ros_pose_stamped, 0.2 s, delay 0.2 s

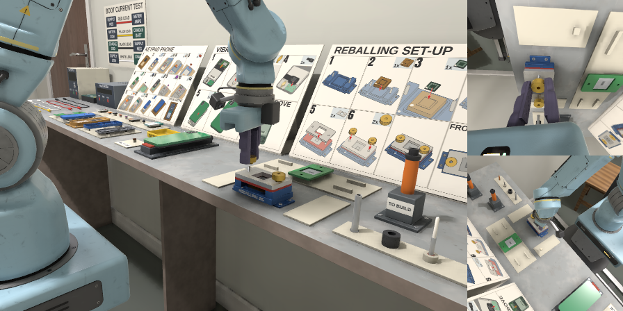R 420 -127 67, 0 0 -100, 97 26 0, 20. Camera -29 -548 237, 66 70 -27, 73 -69 2
pose: {position: {x: 0.4201, y: -0.1268, z: 0.0671}, orientation: {x: -0.609, y: -0.793, z: -0.001, w: 0.000}}
gripper: {position: 0.0202}

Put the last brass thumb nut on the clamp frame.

pose: {position: {x: 0.4191, y: -0.1264, z: 0.0605}, orientation: {x: -0.609, y: -0.793, z: -0.001, w: 0.000}}
gripper: {position: 0.0000}
